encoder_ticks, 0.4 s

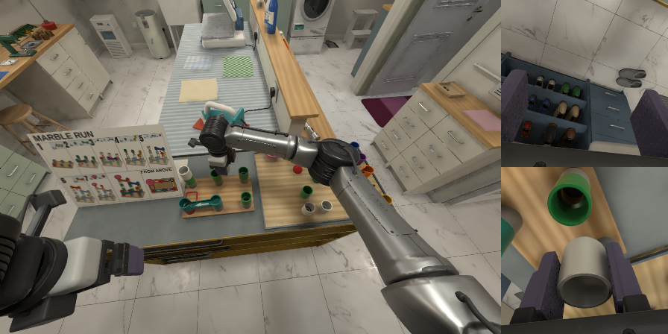R joints 75 15 -77 81 74 -96 0, 572 -30 140, 0 0 -100, 89 -46 0, 39. L joints 107 55 -79 142 116 -98 89, 300 205 339, 0 0 -100, 0 -100 0, 94. Torso joints 401. Base. Head -18 57. Camera 226 -21 656, 51 -17 -84, -31 -95 0
2897,2224,1171,2969,2890,953,2049,39,3269,2678,1149,3659,3370,938,3059,94,401,0,0,2048,1844,2702

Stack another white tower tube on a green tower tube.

2907,2148,1169,2878,2879,961,2034,29,3270,2678,1150,3658,3370,939,3059,94,401,0,0,2048,1844,2702
